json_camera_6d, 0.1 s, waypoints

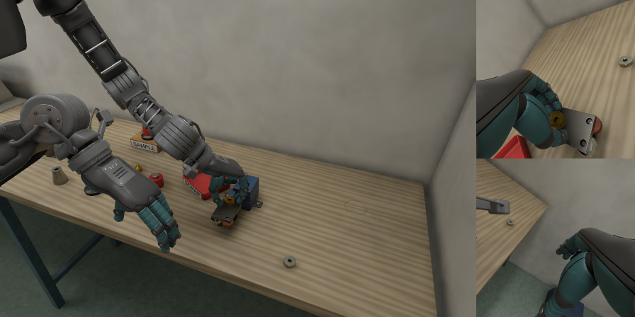R -162 117 540, 1 83 56, 92 22 -34, 96, tips 15 -12 123, 21 106 124, 4 106 125, -13 107 122. L -23 103 775, 1 83 56, -92 22 -32, 32, tips 15 -23 124, 24 -70 125, 7 -70 125, -10 -41 66. Base. Camera 597, -1 -83 -56
{"right": {"position": [-0.162, 0.117, 0.540], "rotation": [0.400, -0.515, 0.758, 0.917, 0.217, -0.335], "gripper": 0.096, "thumb": [0.015, -0.012, 0.123], "index": [0.021, 0.106, 0.124], "middle": [0.004, 0.106, 0.125], "ring": [-0.013, 0.107, 0.122]}, "left": {"position": [-0.023, 0.103, 0.775], "rotation": [0.386, 0.509, -0.769, -0.922, 0.222, -0.317], "gripper": 0.032, "thumb": [0.015, -0.023, 0.124], "index": [0.024, -0.070, 0.125], "middle": [0.007, -0.070, 0.125], "ring": [-0.010, -0.041, 0.066]}, "base": [0.000, 0.000, 0.000]}

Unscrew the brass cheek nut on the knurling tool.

{"right": {"position": [-0.161, 0.117, 0.540], "rotation": [0.400, -0.514, 0.759, 0.917, 0.217, -0.336], "gripper": 0.096, "thumb": [0.015, -0.012, 0.123], "index": [0.021, 0.106, 0.124], "middle": [0.004, 0.106, 0.125], "ring": [-0.013, 0.107, 0.122]}, "left": {"position": [-0.024, 0.103, 0.776], "rotation": [-0.161, 0.542, -0.825, -0.987, -0.084, 0.137], "gripper": 0.032, "thumb": [0.015, -0.024, 0.124], "index": [0.024, -0.070, 0.125], "middle": [0.007, -0.070, 0.125], "ring": [-0.010, -0.041, 0.066]}, "base": [0.000, 0.000, 0.000]}
